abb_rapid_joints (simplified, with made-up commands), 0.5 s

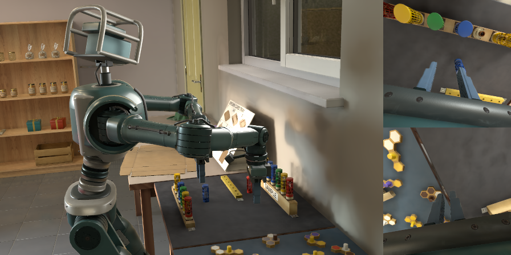R joints 91 52 -101 97 -90 79 -127, 478 -268 124, -1 1 -100, 16 99 0, 12. L joints 81 16 -93 110 80 -88 95, 346 -5 117, 0 0 -100, -1 100 0, 41. Torso joints 415. Base. Camera 92 -1508 670, 15 96 -23, 99 -16 -5
T_ROB_R: MoveAbsJ [90.5,52.2,-101.2,96.6,-90.4,79.3,-126.5], v10, fine, tool0;
T_ROB_R: g_MoveTo 12.3;
T_ROB_L: MoveAbsJ [81.0,15.9,-93.3,110.0,79.8,-87.5,95.0], v10, fine, tool0;
T_ROB_L: g_MoveTo 41.2;
Set_torso [415.0];
Set_base [0.0,0.0,0.0];

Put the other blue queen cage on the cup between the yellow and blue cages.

T_ROB_R: MoveAbsJ [91.3,52.1,-102.3,96.6,-89.9,78.8,-126.5], v10, fine, tool0;
T_ROB_L: MoveAbsJ [78.7,23.3,-95.9,109.7,76.5,-84.0,88.1], v150, fine, tool0;
Set_base [0.1,0.1,0.0];
